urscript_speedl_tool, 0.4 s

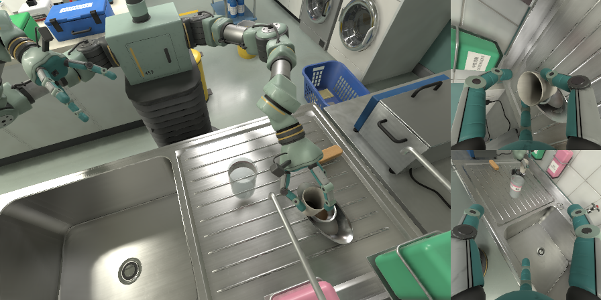R -374 336 411, 73 54 -42, -57 13 -81, 142, tips 0 -82 147, 71 41 147, -71 41 147. L 168 485 180, 34 59 -73, -91 41 -9, 55, tips 0 36 146, 30 -17 146, -32 -18 146. Camera 626, -7 82 57, 100 9 0

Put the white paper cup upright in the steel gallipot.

speedl(in_tool([0.000, -0.001, 0.000, 0.00, 0.00, 0.00]), a=5) # right
rq_move(0) # right
set_thumb([0.000, 0.000, 0.000]) # right
set_index([0.000, 0.000, 0.000]) # right
set_middle([0.000, 0.000, 0.000]) # right
speedl(in_tool([-0.033, -0.043, 0.026, 0.01, -0.01, -0.01]), a=5) # left
rq_move(182) # left
set_thumb([0.000, 0.000, 0.000]) # left
set_index([0.000, 0.000, 0.000]) # left
set_middle([0.000, 0.000, 0.000]) # left
